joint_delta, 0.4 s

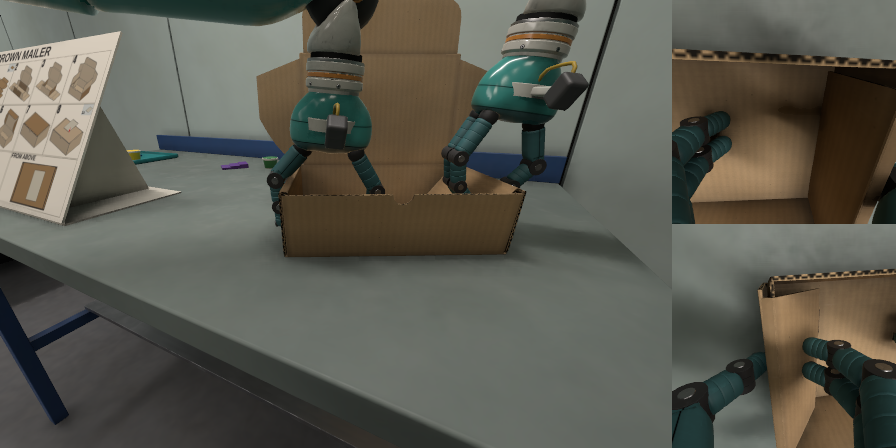R joints 86 54 -52 91 84 -93 -42, 547 -157 57, 5 13 -99, -9 99 13, 27, tips 0 -21 144, 12 23 146, -12 23 146. L joints 100 35 -72 83 82 -93 -16, 529 42 25, 5 9 -99, -9 99 8, 90, tips 0 54 146, 12 -53 147, -12 -53 147. Torso joints 438. Base. Head 4 22. Camera 195 6 153, 92 6 -38, 6 -100 0

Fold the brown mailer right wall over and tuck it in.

R485521456613370544588476t500509498i500492499m500491498 L498489489490493498501501t500499500i500496501m500500500 B500500500 E500499
